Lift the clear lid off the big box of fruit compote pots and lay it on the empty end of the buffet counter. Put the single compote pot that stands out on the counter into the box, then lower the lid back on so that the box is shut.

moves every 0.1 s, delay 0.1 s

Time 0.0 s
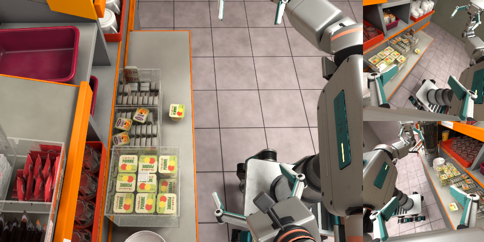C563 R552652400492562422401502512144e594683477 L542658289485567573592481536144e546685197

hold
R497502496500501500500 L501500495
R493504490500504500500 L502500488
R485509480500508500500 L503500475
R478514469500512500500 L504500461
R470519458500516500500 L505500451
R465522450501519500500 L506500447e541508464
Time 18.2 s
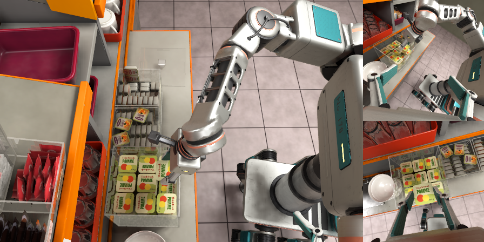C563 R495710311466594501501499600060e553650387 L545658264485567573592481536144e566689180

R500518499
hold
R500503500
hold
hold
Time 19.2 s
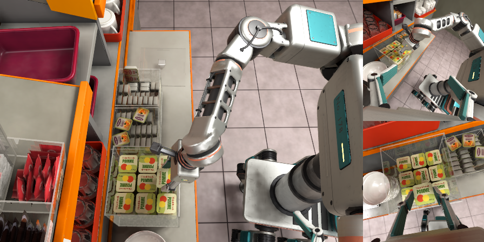C563 R495722311466594501501500600060e551655388 L545658265485567573592481536144e566689180

R500530500
R501525500
R501519500
R501513500
hold
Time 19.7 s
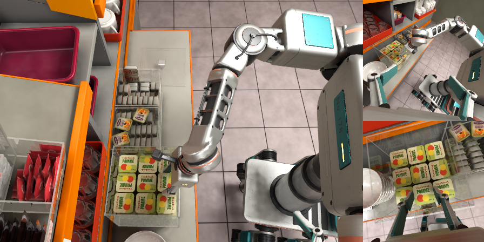C563 R495733311466594501501500600060e550663388 L545658265485567573592481536144e566689180

hold
hold
hold
R500500500500500500508
hold
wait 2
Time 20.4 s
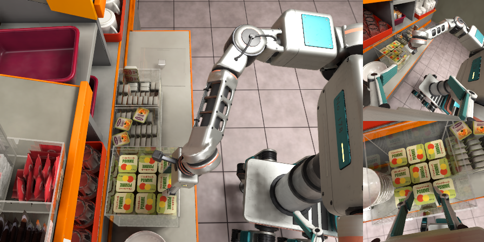C563 R495734311466594500501500600067e550663388 L545658265485567573592481536144e566689180

hold
hold
R500492500
R501482500
R502466500
R503453501
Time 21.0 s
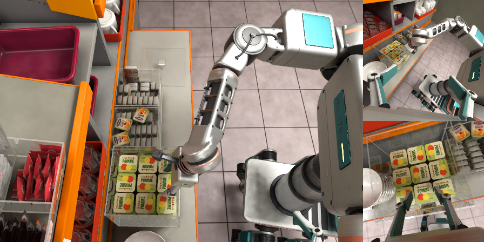C563 R495731311466594500501500600068e550662388 L545658265485567573592481536144e566689180

R505444509500500501500
R506443520500500502500
R508457539500500505500
R509475555500500506500e507483562
R509491567500500508500
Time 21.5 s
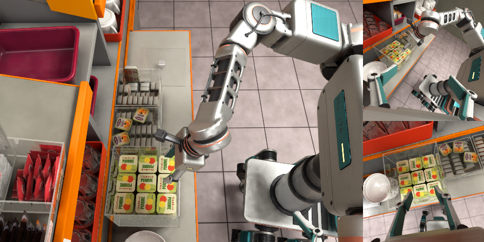C563 R498711320461592500501500600068e553648399 L545658264485567573592481535144e566689180

R509499573500500508500
R509502574501500509500
R510504574501500509500
R510506574501500508500
R509507574500501508500
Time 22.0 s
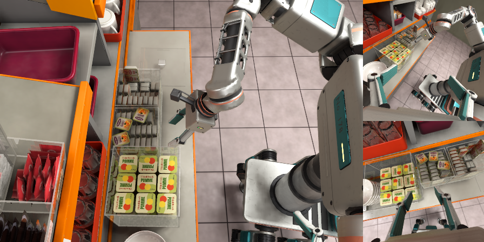C563 R501711347451587500500500600068e557647424 L545658264485567573592481535144e566689180

R507508574500501507500
R506510574501501507500
R505512574501500507500
R505514574501500507500
R504516573500500507500
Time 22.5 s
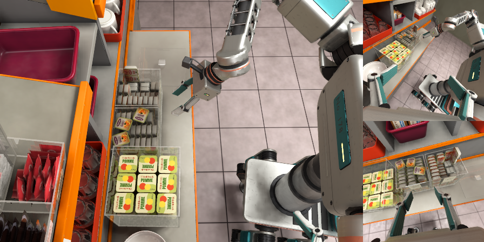C563 R503714376442581500501500600068e570652451 L545658264485567573592481535144e566689180

R503517573500500507500
R502518572501500506500
R501519572501501506500e555523543
R501520572501501506500
R500520572500501506500
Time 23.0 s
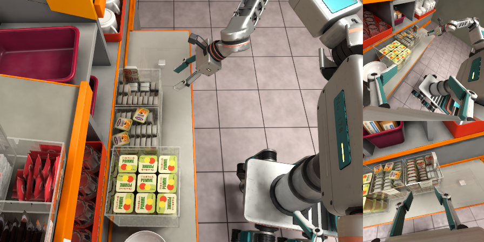C563 R503722408434575500501500600068e595664476 L545658265485567573592481535144e566689180

R500521572500500506500
R500521573500500506500
R500522572501500506500
R499524571501500506500
R497530567501500506500e540516510
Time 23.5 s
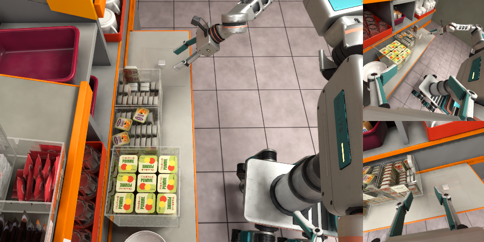C563 R503730433429570500501500600068e613672485 L545658265485567573592481536144e566689180

R493537563500500506503e529514506
R488547554500501505500e511513502
R484554544500501504506
R482557531
R481555520500500502500
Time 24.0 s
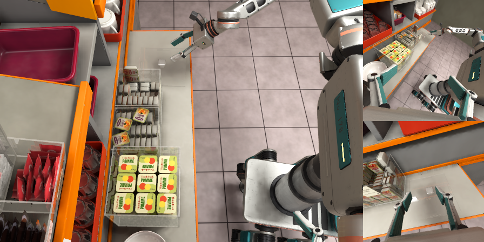C563 R499746456424565500501500600074e623678488 L545658265485567573592481536144e566689180

R484545510
R487533504
R492519500
R496510500
hold
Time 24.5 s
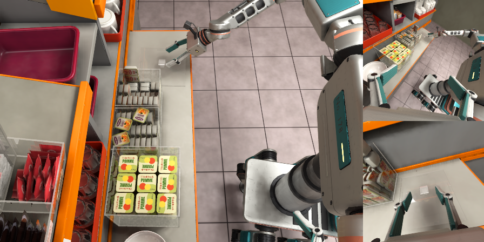C563 R493761460423564500501501600074e616684486 L545658265485567573592481536144e566689180

hold
hold
hold
R496505500500500500496
R491511500500500500488
R486519500
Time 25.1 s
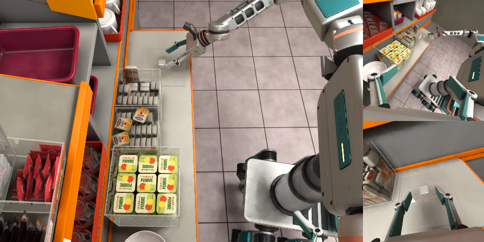C563 R492763459423564500501501600072e614686485 L545658264485567573592481536144e566689180

R483523500500500500487
R483523500e479510492
R486520500
R490513500
hold
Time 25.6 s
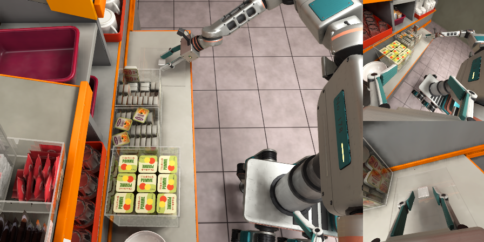C563 R486771460423564500501501600059e608689483 L545658265485567573592481536144e566689180

hold
hold
hold
R500500500501500500470
hold
hold
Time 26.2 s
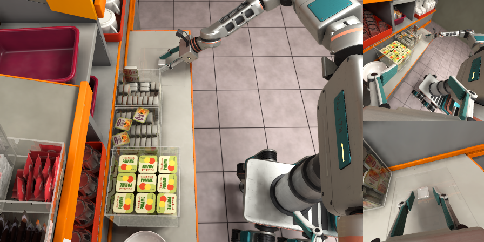C563 R486772460423564501501500600045e606690482 L545658265485567573592481536144e566689180

R500500500500500500500
R500500500500500500493
hold
hold
R500500500500500500504
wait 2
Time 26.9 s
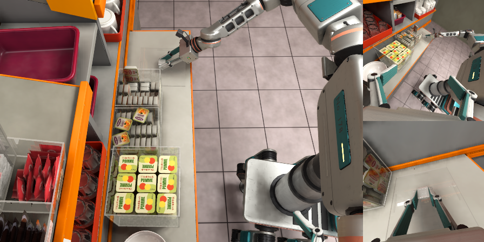C563 R486772460423564501501500600032e607690482 L545658265485567573592481536144e566689180

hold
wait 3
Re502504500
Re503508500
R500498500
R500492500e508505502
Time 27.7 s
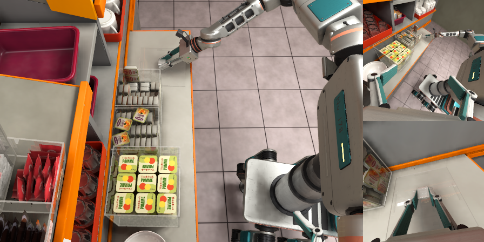C563 R486772459423564501501500600033e607691482 L545658265485567573592481536144e566689180

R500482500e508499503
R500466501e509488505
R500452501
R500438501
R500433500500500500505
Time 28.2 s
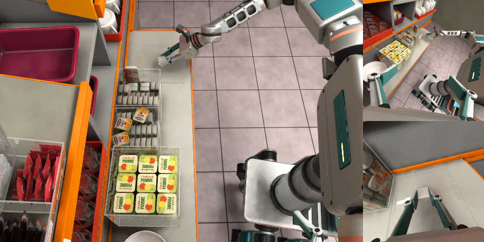C563 R485761460423564501501500600034e611687484 L545658265485567573592481536144e566689180

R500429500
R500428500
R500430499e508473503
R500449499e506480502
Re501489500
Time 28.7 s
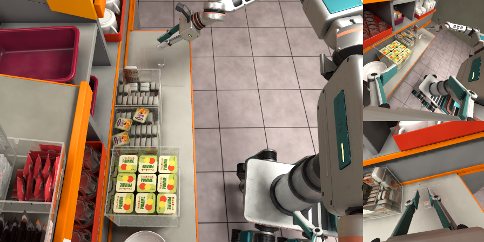C563 R485736460423564501501500600029e615679486 L545658265485567573592481536144e566689180

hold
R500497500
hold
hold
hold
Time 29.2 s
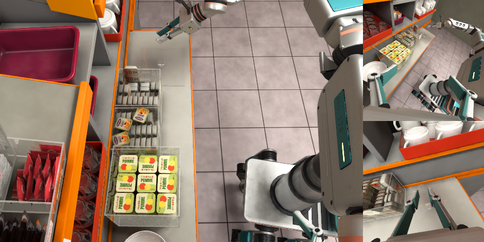C563 R486729460423564501501500600028e615676486 L545658265485567573592481536144e566689180

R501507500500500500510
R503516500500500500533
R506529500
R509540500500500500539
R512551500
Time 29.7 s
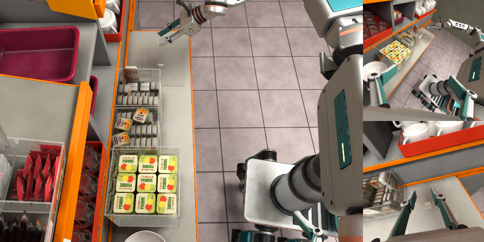C563 R487734460423564501501500600072e616679486 L545658264485567573592481536144e566689180

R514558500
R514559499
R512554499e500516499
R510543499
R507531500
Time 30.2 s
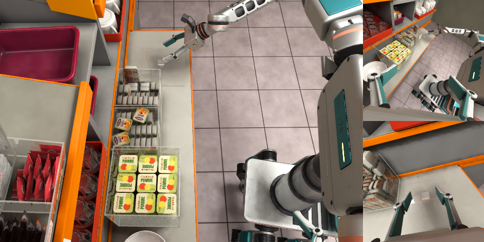C563 R491756460423564501501500600075e616686486 L545658265485567573592481536144e566689180

R504518500
R502509500
hold
hold
hold
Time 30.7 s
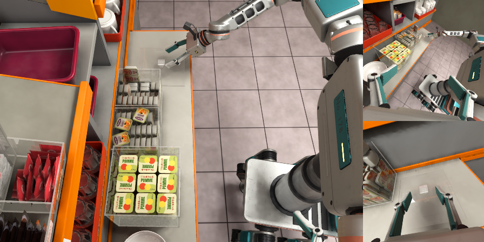C563 R493762460423564501501500600075e616687486 L545658265485567573592481536144e566689180

R495506500500500500495
R490512500500500500488
R484519500
R481523501500500500493
R482523500
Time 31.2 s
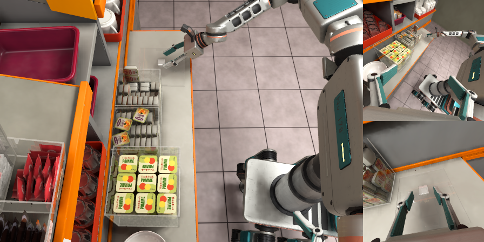C563 R489767460423564501501500600059e612690484 L545658265485567573592481536144e566689180

R484519500
R490513500
hold
hold
hold
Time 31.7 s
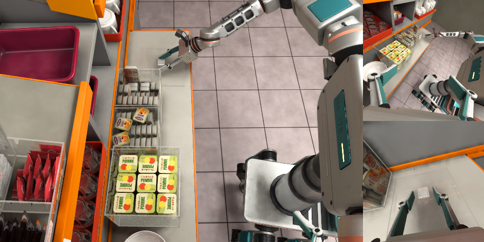C563 R485772460423564501501500600059e608693482 L545658265485567573592481536144e566689180

R499500500
R499500500500500500470
hold
hold
hold
hold
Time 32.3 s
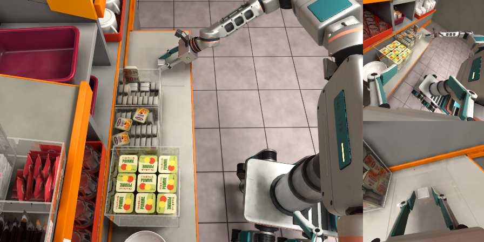C563 R485772460423564501501500600032e607693482 L545658265485567573592481536144e566689180

R500500500500500500493
hold
hold
R500492500500500500504
R500482500
R500465501
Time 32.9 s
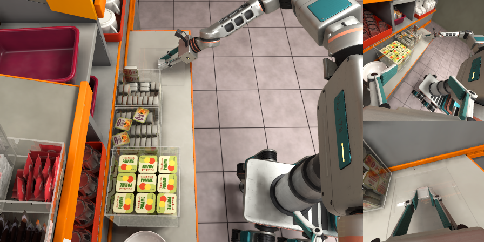C563 R485772460423564501501500600032e608693482 L545658265485567573592481536144e566689180

R501452500e507473506
R501439501e511469507
R501431500
R502427501
R502425500
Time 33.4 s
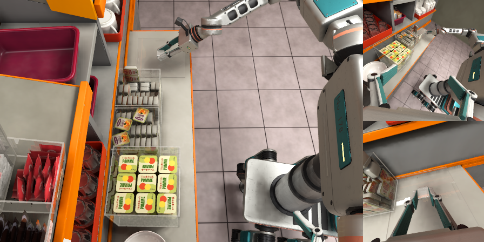C563 R485750460423564501501500600033e612682485 L545658265485567573592481536144e566689180

R501425499
R501425495e506475502
R500430484
R500437469
R499453452
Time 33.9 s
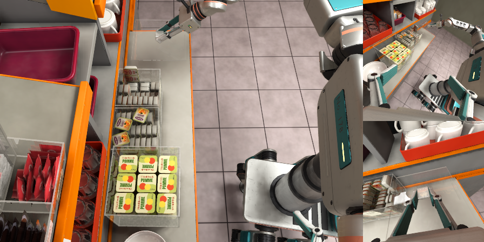C563 R485722458423564501501500600033e614672485 L545658265485567573592481536144e566689180

R498468440500500500500
R498483431e469485488
R497490428
R498496426
R497497425
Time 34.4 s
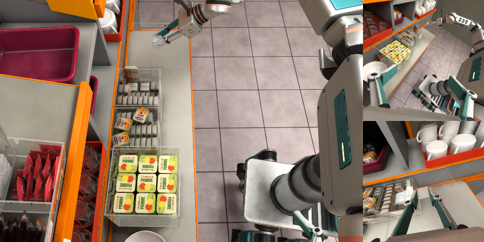C563 R485711436424564501501500600033e605668482 L545658265485567573592481536144e566688180

R497498425
R498498425e453487470
R498497425e452485465
R498497425
R498498425500499500500
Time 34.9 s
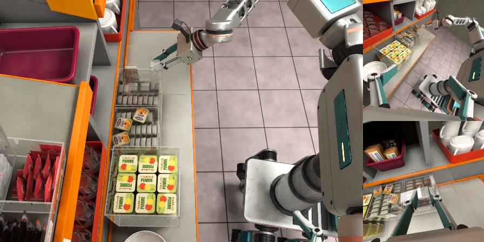C563 R484711407423564501501500600033e587663471 L545658265485567573592481536144e566688180

R497498425
R497498425
R497498425e457489444
R497499425e460488440
R497499425
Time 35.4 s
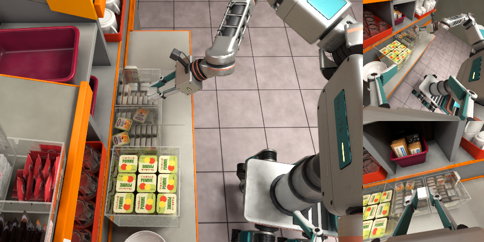C563 R483710374424565501501500600033e565658447 L545658265485567573592482536144e566688180

R497499425e469484435
R497500425e474481432
R497500425e480475428
R496501426e483482426
R496500426e486490427
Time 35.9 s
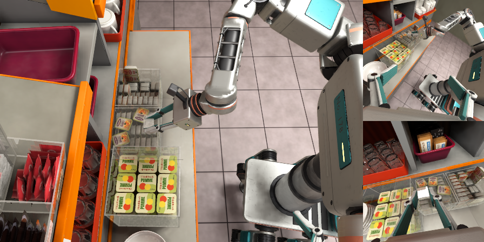C563 R482710347424565501501500600033e556652426 L545658265485567572592482536144e566688180

R496501427e488501429
R496500431e490510434
R497501438
R497500451
R498500464e498511467
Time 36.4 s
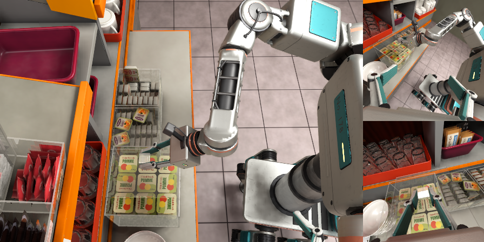C563 R480711317424565501501499600033e552653394 L545658264485567573592481536144e566688180

R499500479e498511482
Re499506493
hold
hold
hold
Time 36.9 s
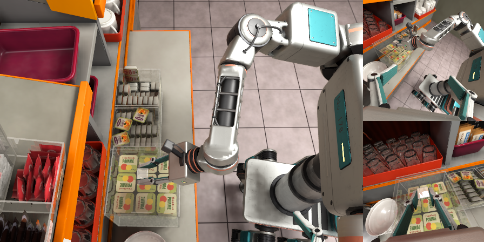C563 R479711310424564500501500600033e551655390 L545658265485567573592481536144e566688180

R500504499
R500508499
R500511499
R500511499
R500510500
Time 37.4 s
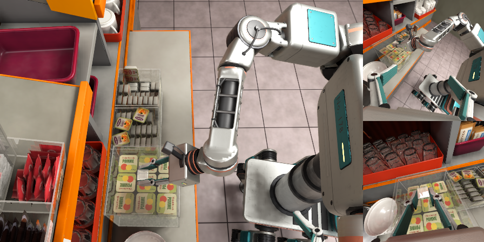C563 R479714309424564500501500600033e551657389 L545658265485567573592481536144e566688180

R500509500
hold
R501503500
hold
hold
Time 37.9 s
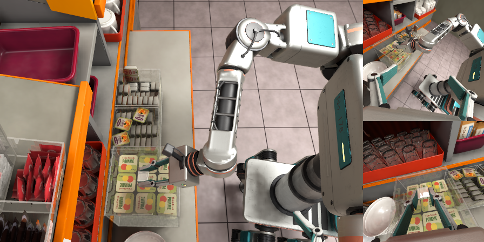C563 R479716309423564500500500600033e551658389 L545658265485567573592481536144e566688180

hold
R500502500500500500532
hold
hold
hold
hold
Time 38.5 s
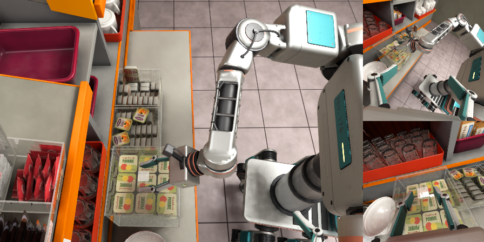C563 R479717309423564500500500600065e550658389 L545658265485567573592481536144e566689180

hold
R502497500500500500504
R506493500
R512486500500501500509
R519479500
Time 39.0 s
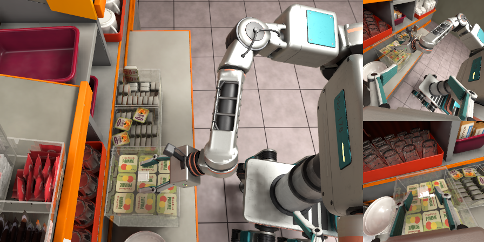C563 R481715309423564500501500600078e551657389 L545658265485567573592481536144e566689180

R526471500500500500511
R533465500e512461503
R535463500500500500507e514458503
R534465500
R528471500500500499503
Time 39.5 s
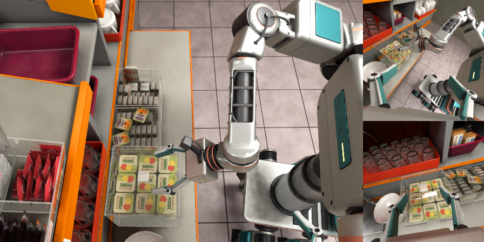C563 R491703309423564500501500600096e554646391 L545658265485567573592481536144e566689180

R521478500
R513486500
R507492500
hold
hold
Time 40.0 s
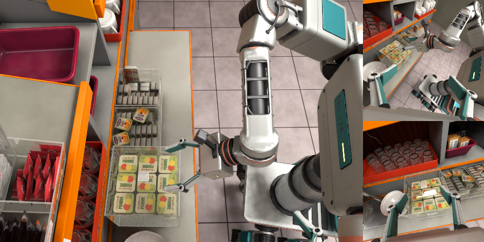C563 R498696309424564500500500600100e557638392 L545658264485567573592481536144e566689180

hold
hold
hold
hold
hold
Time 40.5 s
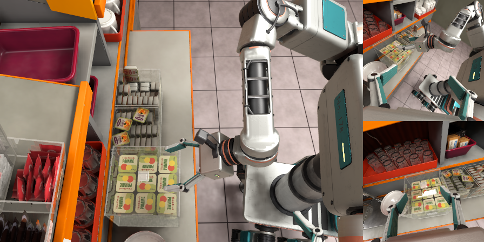C563 R498696310424565500500500600100e557638392 L545658265485567573592481536144e566688180

hold
hold
hold
hold
hold
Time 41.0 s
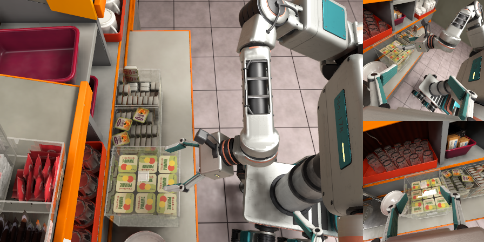C563 R498696310424565500500500600100e557638392 L545658265485567573592481536144e566688180

done
